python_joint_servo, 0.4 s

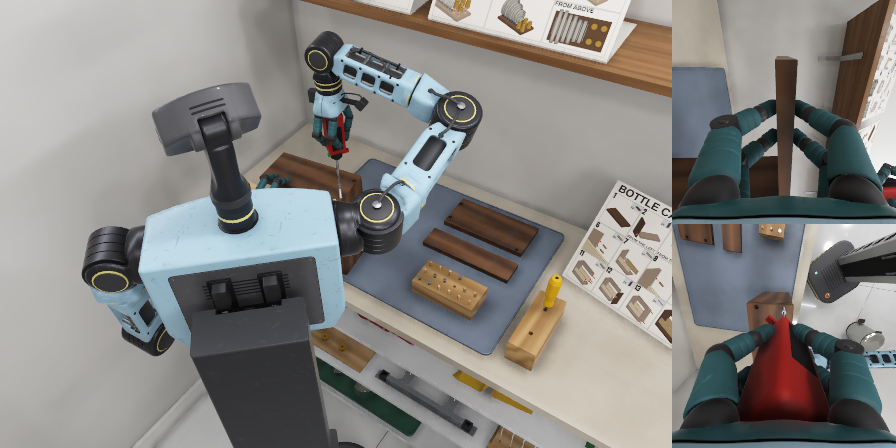R joints 105 50 -82 105 105 -107 -87, 440 -201 476, -1 -2 -100, -82 57 0, 16, tips 19 -16 129, 19 16 130, -19 18 130, -19 -19 130. L joints 4 8 -36 95 -132 1 -39, 542 -53 279, 80 -60 4, -3 3 100, 8, tips 18 13 130, 19 -12 130, -19 -12 130, -19 13 130. Torso joints 924. Base. Camera -658 -131 1291, 71 -3 -71, -12 -99 -8
right.servo_j([1.838, 0.873, -1.437, 1.837, 1.827, -1.863, -1.522])
right.gripper.move(0.016)
right.move_thumb(0.019, -0.016, 0.129)
right.move_index(0.019, 0.016, 0.130)
right.move_middle(-0.019, 0.018, 0.130)
right.move_ring(-0.019, -0.019, 0.130)
left.servo_j([0.077, 0.137, -0.626, 1.650, -2.296, 0.025, -0.683])
left.gripper.move(0.008)
left.move_thumb(0.018, 0.013, 0.130)
left.move_index(0.019, -0.012, 0.130)
left.move_middle(-0.019, -0.012, 0.130)
left.move_ring(-0.019, 0.013, 0.130)
torso.move(0.924)
base.move(0.000, 0.000, 0.000)

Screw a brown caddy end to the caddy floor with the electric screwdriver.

right.servo_j([1.840, 0.872, -1.436, 1.837, 1.828, -1.865, -1.521])
right.gripper.move(0.001)
right.move_thumb(0.018, 0.011, 0.114)
right.move_index(0.023, -0.026, 0.100)
right.move_middle(-0.016, -0.028, 0.091)
right.move_ring(-0.016, 0.027, 0.091)
left.servo_j([0.077, 0.132, -0.627, 1.649, -2.286, 0.022, -0.679])
left.gripper.move(0.000)
left.move_thumb(0.019, -0.017, 0.112)
left.move_index(0.019, 0.033, 0.090)
left.move_middle(-0.019, 0.032, 0.091)
left.move_ring(-0.019, -0.033, 0.085)
